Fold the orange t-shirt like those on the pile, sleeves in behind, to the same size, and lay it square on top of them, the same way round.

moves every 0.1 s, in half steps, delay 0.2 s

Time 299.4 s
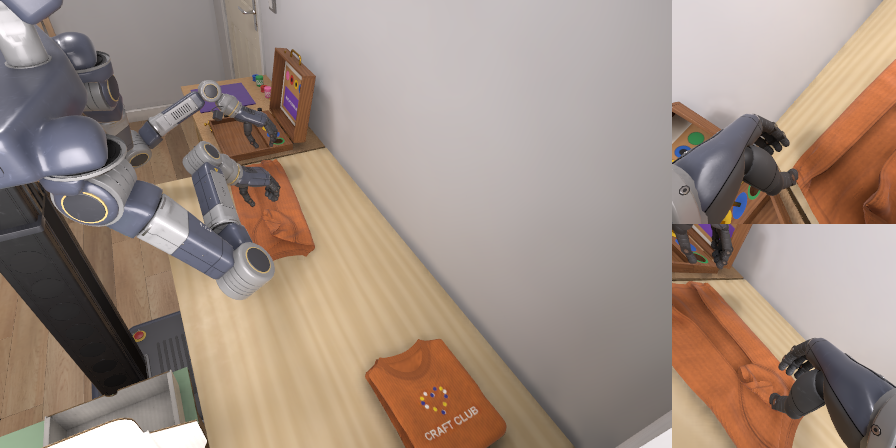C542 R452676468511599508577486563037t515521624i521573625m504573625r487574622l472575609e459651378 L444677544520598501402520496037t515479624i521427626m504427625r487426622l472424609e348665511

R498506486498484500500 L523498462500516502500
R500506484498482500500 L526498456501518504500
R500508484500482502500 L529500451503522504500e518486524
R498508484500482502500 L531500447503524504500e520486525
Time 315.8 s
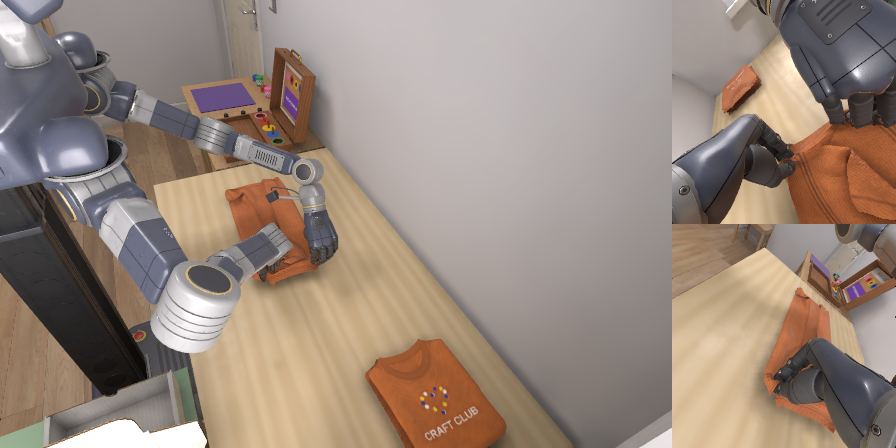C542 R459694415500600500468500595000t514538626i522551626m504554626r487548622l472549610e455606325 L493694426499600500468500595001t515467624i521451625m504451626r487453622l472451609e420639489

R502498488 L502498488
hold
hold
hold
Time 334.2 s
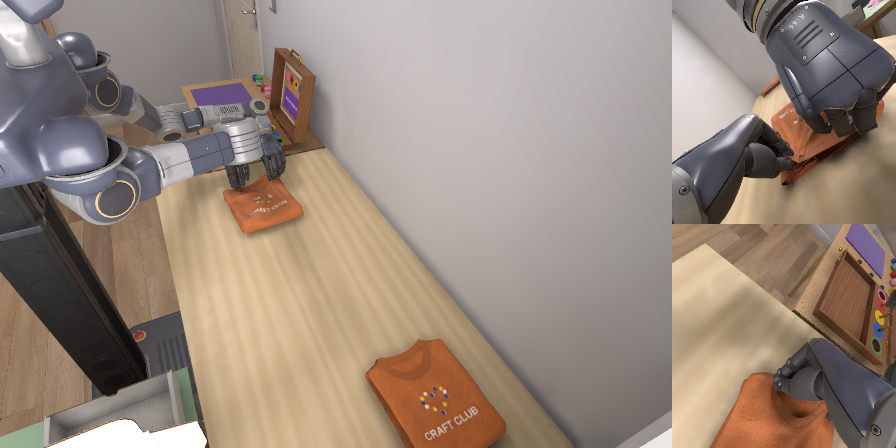C542 R423697512513594468463534586000t515542625i522549625m504550627r487547622l472549609e450611438 L451697525514593466463537585000t515461626i521447626m504451627r488453622l473451610e373651526

Rt500471499i500527500m500528499r499531501l500531500 Lt500523499i500476500m500472499r499470502l499471501
Ri500527500m500522500r501521499 Lt500527499i500476499m500478499r500473499
Rt500482499i498518499m500513499r502508498 Lt500519499i500485498m501488498r501484498l500486498
Ri499508499m500508499r501507498l502507499 Lm501493499l502492498
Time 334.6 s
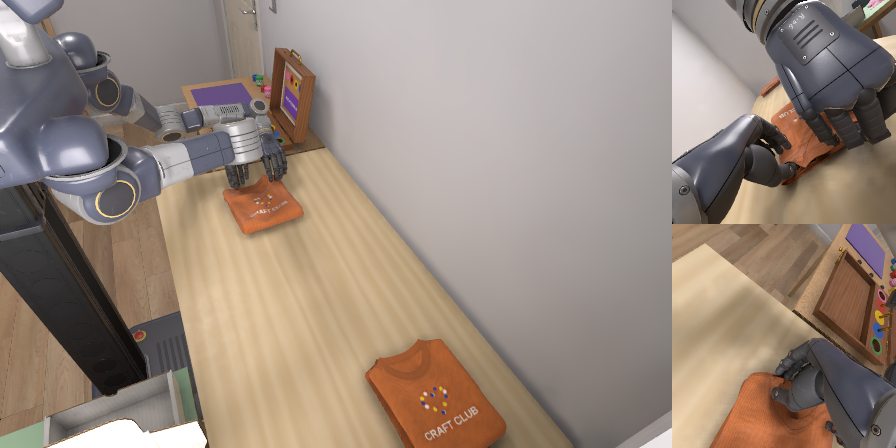C542 R423697512513594468463534586040t515519625i522574626m504574626r486576623l471578611e450611438 L451697525514593466463537585039t515479625i521425627m503425626r487424624l471424611e373651526

hold
Rl501502499 Lt500501500
hold
hold
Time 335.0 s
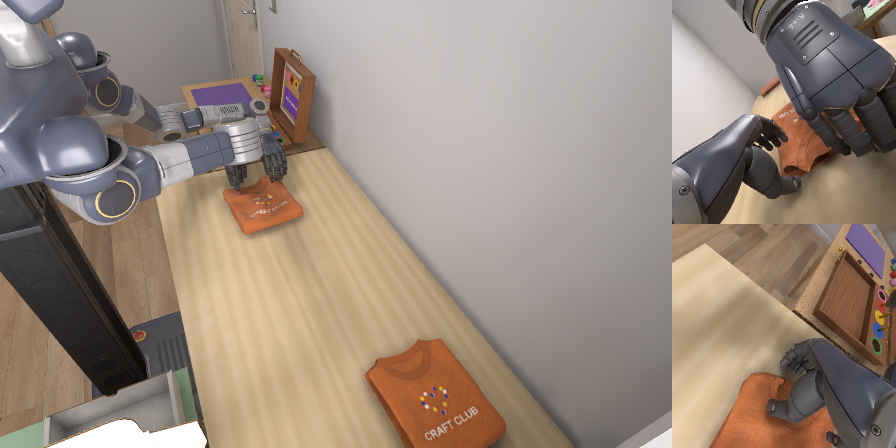C542 R423697512513594468463534586055t515512624i521582625m504582625r487583621l473584609e450611438 L451697525514593466463537585056t515489624i521418626m504418625r488418622l473416609e373651526

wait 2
R498496498
L498496500
R498492500502502500500 L498494500
R496488503504502499500 L496494503502500500500
R496486503504502501500 L496492503
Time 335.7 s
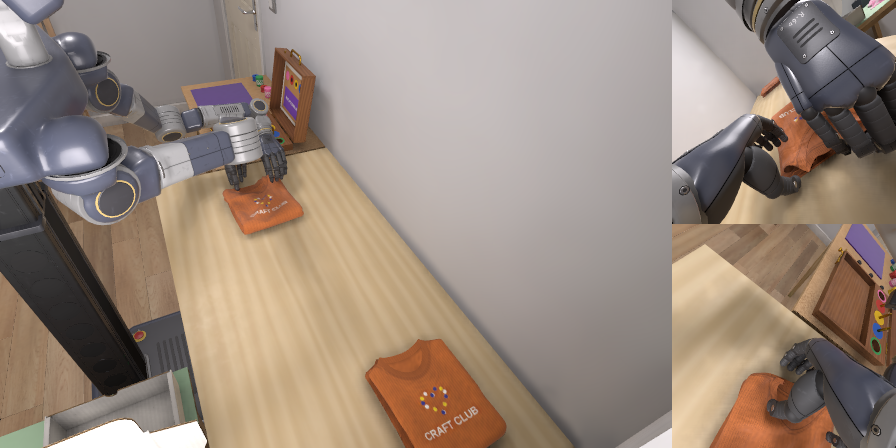C542 R423696512513594469463534587055t515512624i521582625m504582625r487583621l473584609e450611438 L451696525514593466463537585056t515488624i521418626m504418625r488418622l473416609e373651527

R494484503504502501500 L497492505502502502500
R494482503504502501500 L497490505504502501500
R496480503505504503500 L497488505504502501500
R498478500506510501500 L497488505504500501500
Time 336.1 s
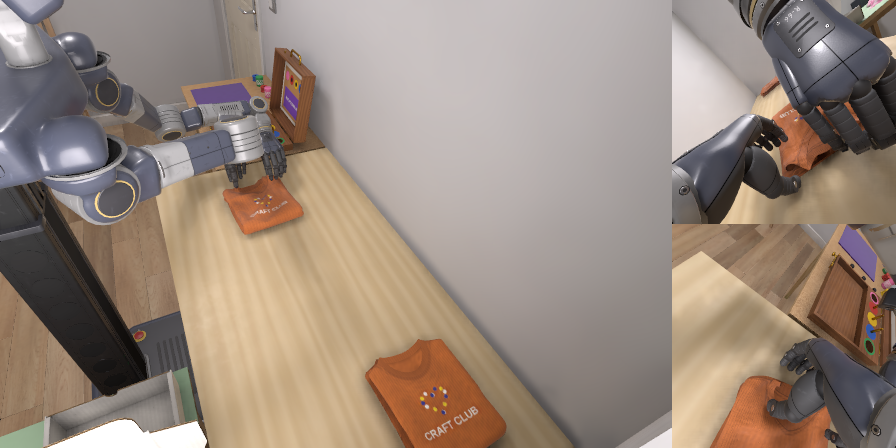C542 R422693514512595471464531588055t515512624i521582625m504582625r487583621l473584609e451609437 L450695527513593467464536586056t515488624i521418626m504418625r488418622l473416609e373650527

R498480498508514501500e513476490 L497488505504500501500
R497480494510522501500 L496484503504502501500
R497480492510530499500 L498482500507502503500
R496480488510534499500 L500482500508502503500
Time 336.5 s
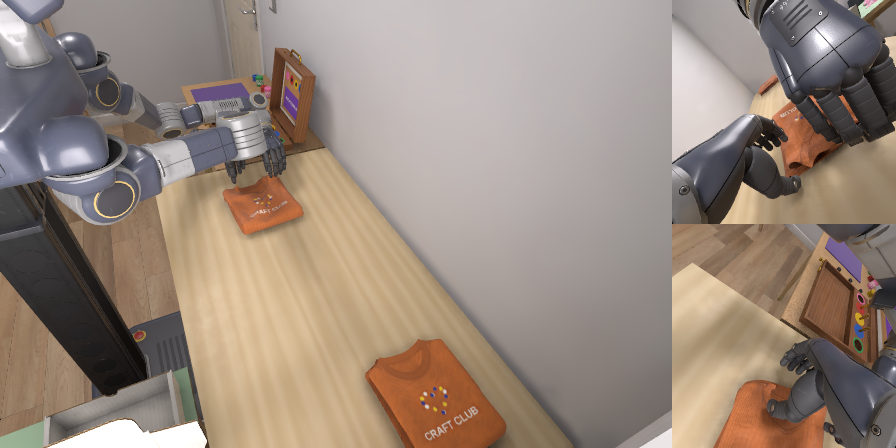C542 R421689515508597476472526592055t515512624i521582625m504582625r487583621l473584609e453604435 L450693528512595470464533587056t515488624i521418626m504418625r488418622l473416609e373649529

R496480486510536499500 L502482498510504502500
R496480484510536499500e500458498 L502480498511504504500
R495480482510536499500e496454499 L501480496511504504500
R495480481510536499500 L501478496511504504500
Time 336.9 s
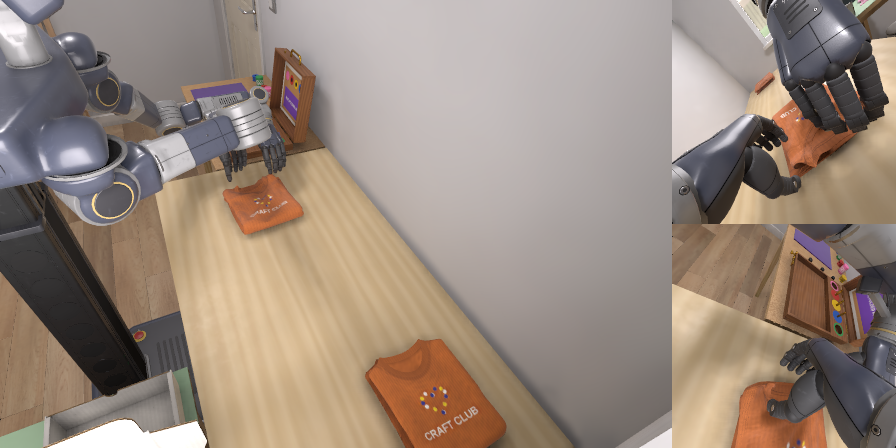C542 R420685513504598482497518598055t515512624i521582625m504582625r487583621l473584609e455595434 L450689529509597476465526590056t515488624i521418626m504418625r488418622l473416609e373648530

R493482477510536501500 L502478498511504504500
R492484475510534501500 L502478498510504502500
R494486475510532499500 L503478495510502502500
R496488474508530499500e496486501 L501478496508502503500
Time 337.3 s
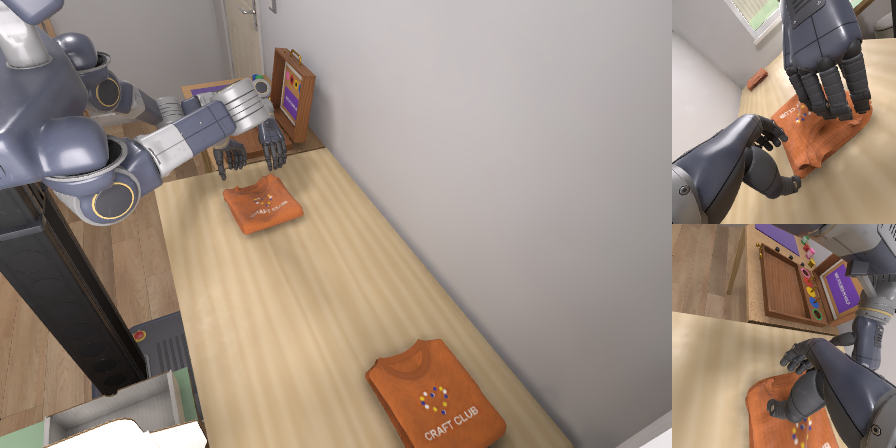C542 R419681509500599489524511597055t515512624i521582625m504582625r487583621l473584609e454588433 L450685529505599484467517593056t515488624i521418626m504418625r488418622l473416609e374646532

R494488475508528499500e496486501 L502480498508504503500
R494490475508524499500e494492503 L502482498507504503500
R496492476506522499500e498494500 L501484496507502503500
R497494480504518499500e500498500 L499486496506502501500
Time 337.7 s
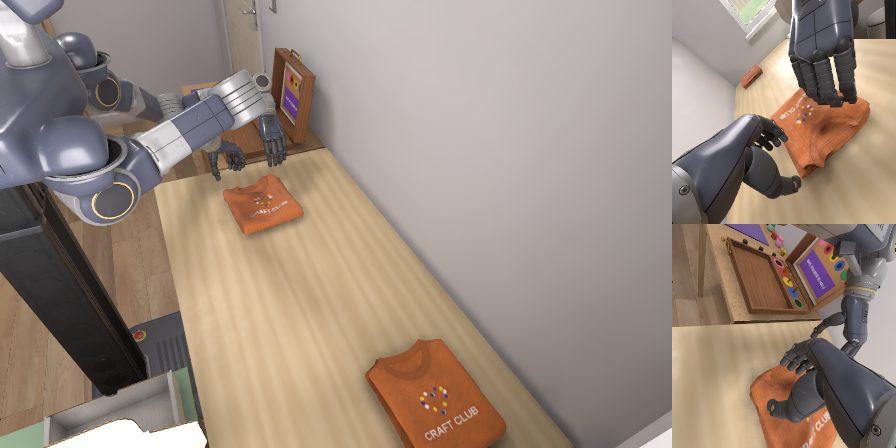C542 R418679504500600496545504589055t515512624i521582625m504582625r487583621l473584609e453585433 L451680529503600491469510595056t515488624i521418626m504418625r488418622l473416609e375643533

R495494482504514499500e496498503 L499488496504502501500
R498496486504510499500 L500492498
R499498490502506500500 L500494498502500500500
hold
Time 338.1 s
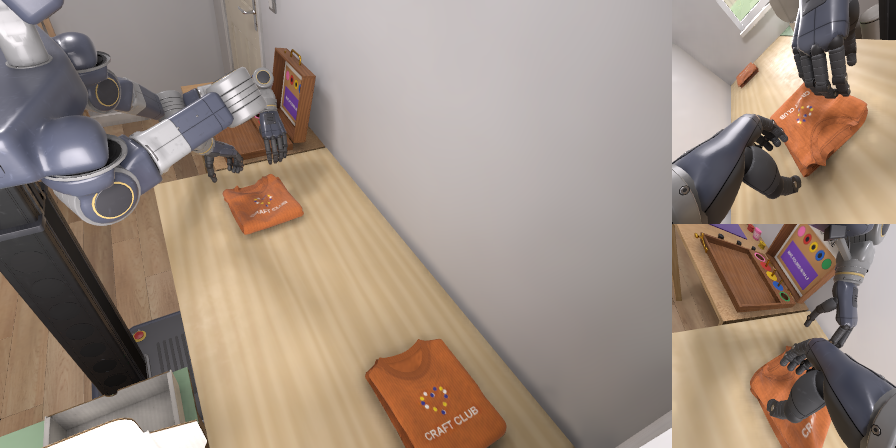C542 R418677500500600500556500583055t515512624i521582625m504582625r487583621l473584609e453584434 L451678529501600494470506595056t515488624i521418626m504418625r488418622l473416609e376642534

hold
hold
R500498498500502500500 L499498496
R502498498500504500500 L499498494
R504500497500508500500 L501498490
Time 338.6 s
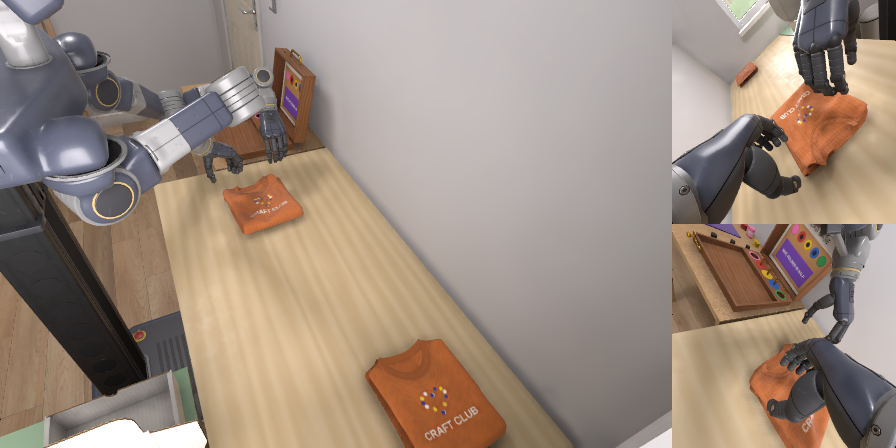C542 R418677500500600500557500582055t515512624i521582625m504582625r487583621l473584609e453584434 L451677529501600495470505595056t515488624i521418626m504418625r488418622l473416609e376642534

R506500497500512500500 L502498488502502502500
R508500497500514500500 L502500486e505494503
R510500499500516500500 L502500484
R512500498500520500500 L504500483500502500500
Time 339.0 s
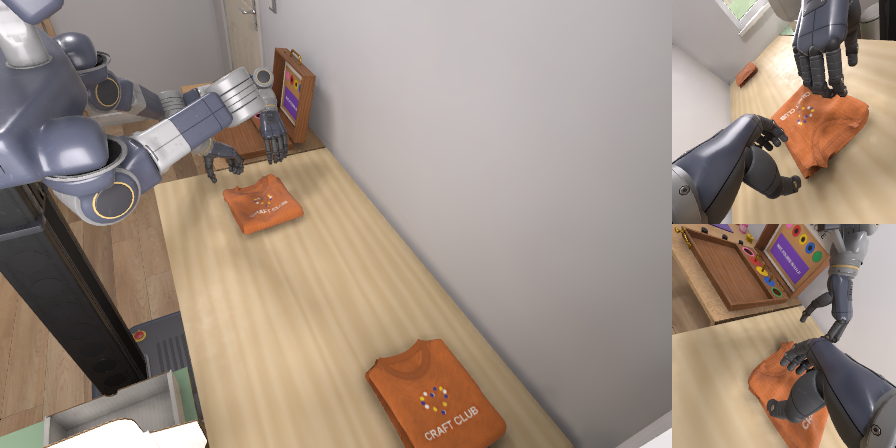C542 R419677500500600500563500578055t515512624i521582625m504582625r487583621l473584609e452585434 L452677527501600495471505596056t515488624i521418626m504418625r488418622l473416609e376642534

R512502498500524500500e491504509 L505502481
R514504498500526500500 L505504479502502500500
R514506496500528500500 L503504479502504500500
R514506496500528500500 L503506479502504500500
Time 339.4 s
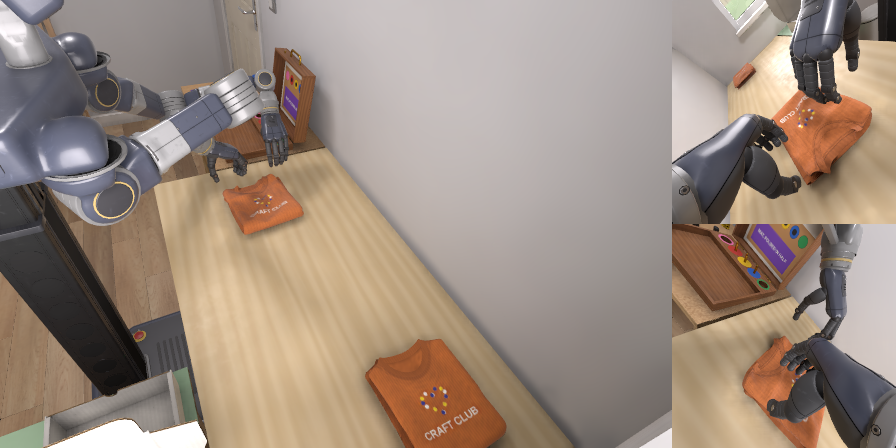C542 R422678500500600500575500566055t515512624i521582625m504582625r487583621l473584609e451586436 L453678524500600496472504596056t515488624i521418626m504418625r488418622l473416609e377642533

R514508498500530498500 L505508479
R510510499500532498500e484512515 L503510481502502500500
R510510499502532500500 L502510484502504500500
R510512499502532500500 L502512486502504500500
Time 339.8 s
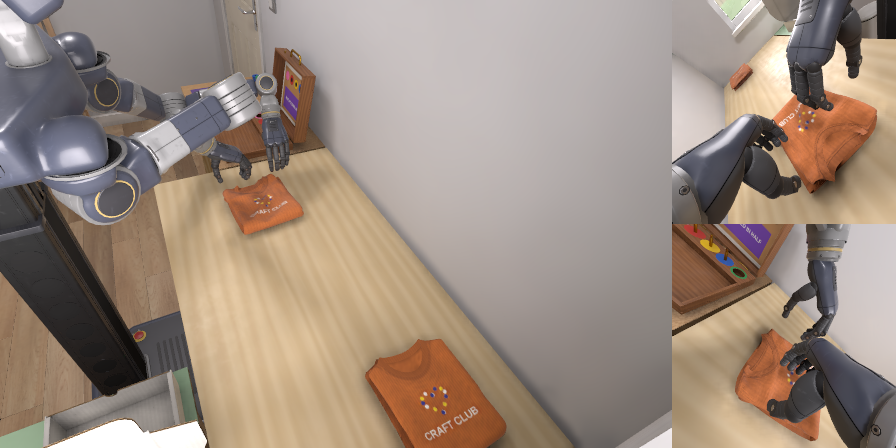C542 R425680500500600499588500547055t515512624i521582625m504582625r487583621l473584609e448590439 L454680520500600497474503597056t515488624i521418626m504418625r488418622l473416609e378643532

R508514497500532500500 L504514485502504502500
R506514497500532500500 L502514488
R504516497500532500500e480520515 L501514490502502500500
R502518500500526500500 L499516494502502500500
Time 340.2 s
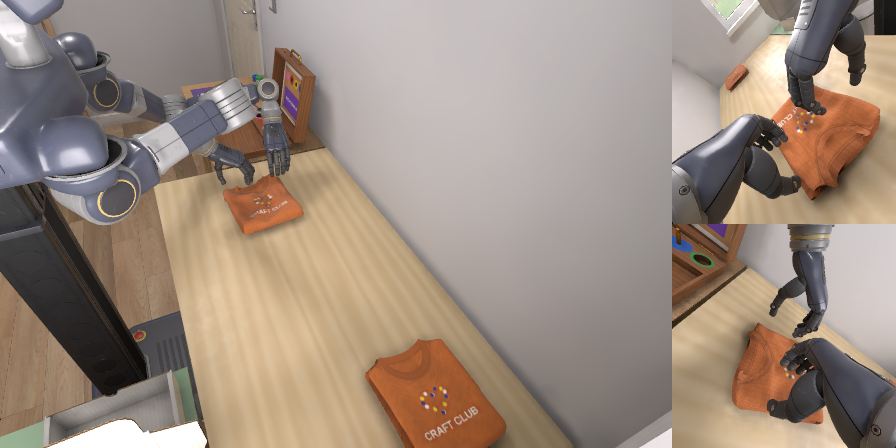C542 R427683500500600500597500524055t515512624i521582625m504582625r487583621l473584609e445595442 L455683517500600499477501597056t515488624i521418626m504418625r488418622l473416609e379644531

R500518498500520500500 L499518496502502500500
R500522498500512500500 L500524498
R500528498 L500528498
R500532498 L499532496
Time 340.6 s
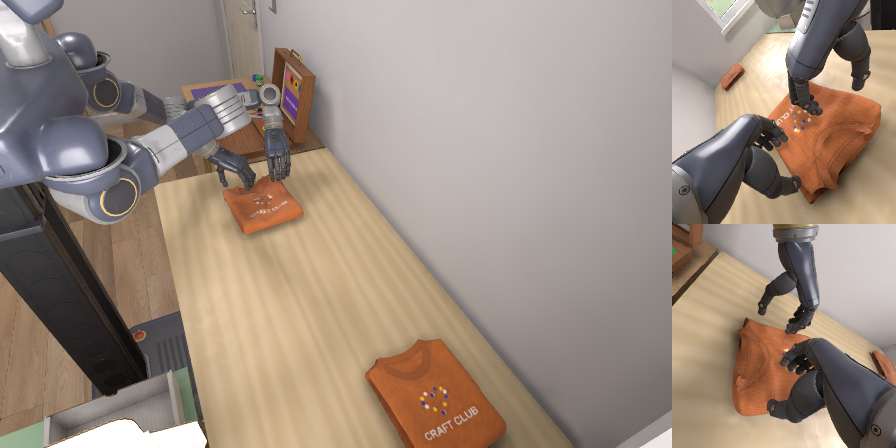C542 R428687500500600500600500505055t515512624i521582625m504582625r487583621l473584609e442599444 L455688517500600500479500598056t515488624i521418626m504418625r488418622l473416609e379646530

R499534496 L497534496
R500532498 L498532498
R498528498e489514506 L500528498
R497524496 L500524498
